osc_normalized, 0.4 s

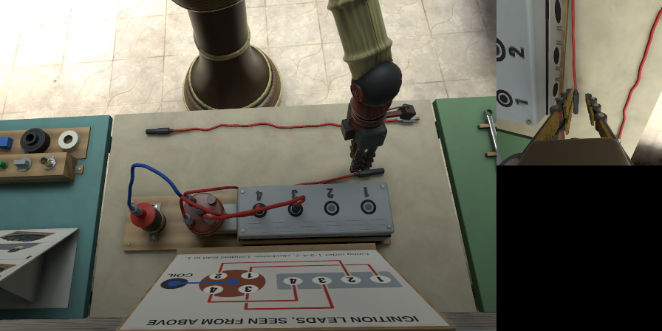R 833 161 75, 16 5 -99, -98 13 -15, 27. Camera 1055 -133 882, -34 4 -94, 31 95 -7

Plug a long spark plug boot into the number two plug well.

[0.064, 0.059, -0.103, 0.016, 0.028, -0.050, 0.59]
